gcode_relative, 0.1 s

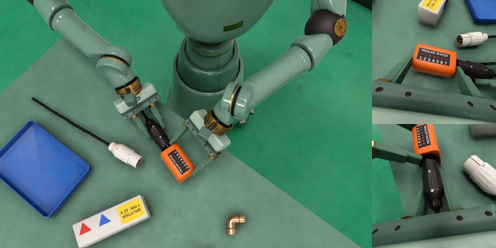R 345 -307 29, 68 20 -70, 28 -96 0, 39. L 453 -250 53, 22 -70 -68, -95 -30 0, 89. Camera 634 -291 792, -34 9 -94, 32 95 -2

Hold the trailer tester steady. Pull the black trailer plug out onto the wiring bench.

T1 G91 G1 X-1.6 Y-4.3 Z0.4 A0.1 B0.0 C2.0 S28.9
T2 G91 G1 X0.0 Y0.0 Z0.0 A0.0 B0.0 C0.0 S79.5
